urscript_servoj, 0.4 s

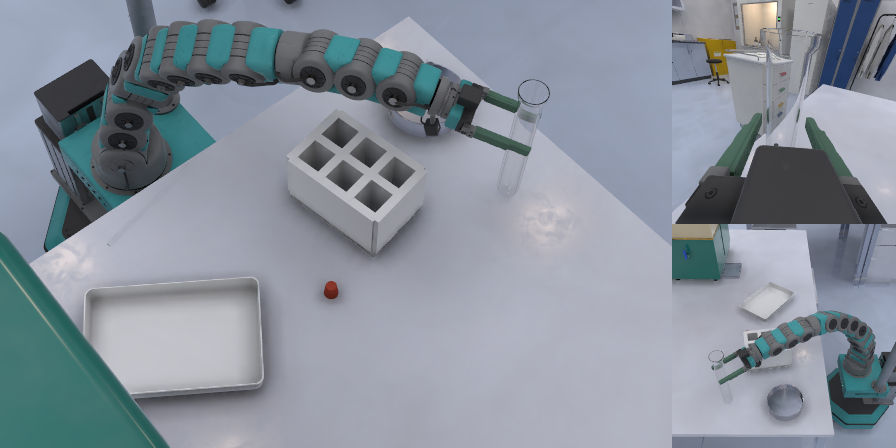R joints -51 10 12 12 -31 7 10, 765 424 956, 84 51 -18, 51 -86 0, 64. Torso joints 183. Camera 1335 -492 2391, -38 33 -86, 64 77 1
servoj([-0.8908, 0.1686, 0.2161, 0.2077, -0.5457, 0.1206, 0.1700])
rq_move(51)
set_torso([0.183])

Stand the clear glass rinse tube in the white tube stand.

servoj([-0.8936, 0.1790, 0.2152, 0.1987, -0.5374, 0.1185, 0.1691])
rq_move(70)
